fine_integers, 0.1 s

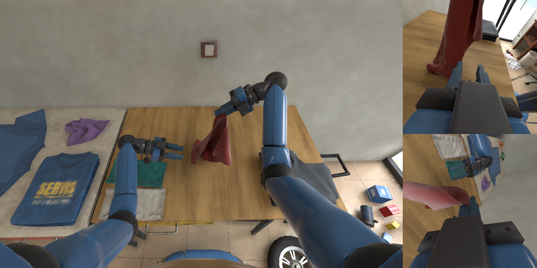R 601 -68 1151, -9 82 -56, 11 57 82, 5. L 538 93 965, 4 -93 -37, -100 -4 0, 35. Base. Head 0 52. Camera 106 0 1650, 62 0 -78, 0 -100 0
60080,-6822,115074,-824,-26603,-14011,509,53849,9297,96539,15220,-14617,10279,3481,0,0,0,-10,9024

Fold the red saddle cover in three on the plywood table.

60077,-6823,115082,-818,-26605,-14008,0,53843,9297,96538,15219,-14616,10280,3481,13,-7,-1,-30,9028
